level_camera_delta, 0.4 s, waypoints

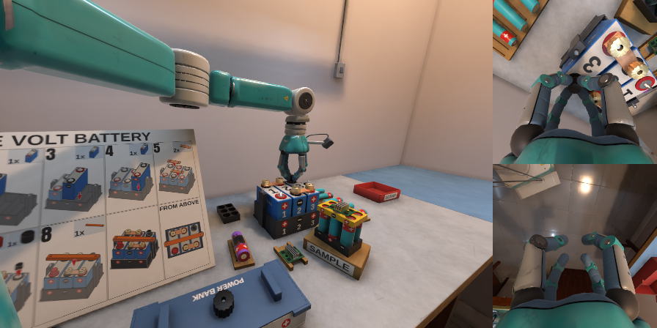R 466 -3 -127, 0 100 0, 98 -1 -22, 31, tips 0 -22 123, 22 0 123, 0 22 123, -23 0 123. L 140 161 478, 0 100 0, 34 0 -94, 14, tips 0 14 120, 14 0 121, 0 -14 121, -14 0 121. Base. Head 40 14. Camera 281, 0 25 97, 100 0 0

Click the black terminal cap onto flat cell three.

R500500500500500500499t500500500i500500500m500500500r500500500 L500499500500500500507t500504499i503500499m500497499r497500499 B500500500
